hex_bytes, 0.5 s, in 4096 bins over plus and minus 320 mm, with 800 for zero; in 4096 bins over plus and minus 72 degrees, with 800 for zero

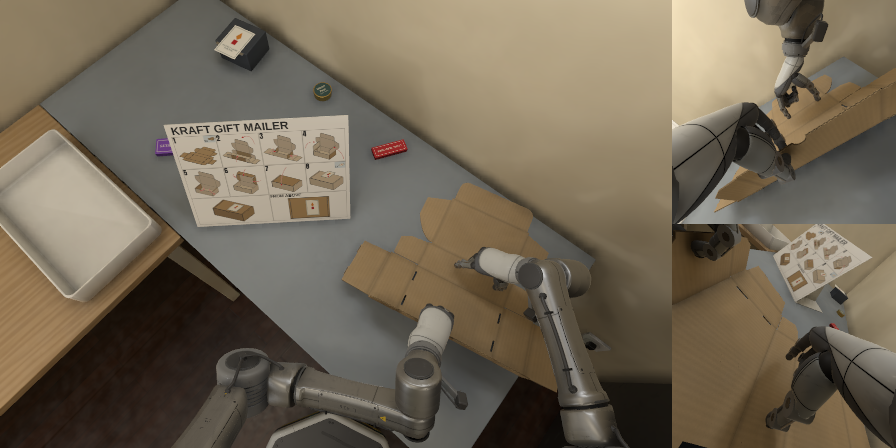R 339 984 229, 0 100 0, -82 0 58, 59, tips 10 1 134, 16 106 135, 7 47 80, -11 44 71. L 201 918 100, 6 99 13, -43 14 -89, 0, tips 18 -43 122, 21 -57 122, 7 -49 68, -11 -47 60. Base. Camera 1026, -1 93 35, 100 2 0

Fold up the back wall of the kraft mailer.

9A26FE6A180180777F69D7F97E77FF7FB8007FF8008008008008008008028EB90E9158027FBFFA800800800800800800800800800800800800800800800
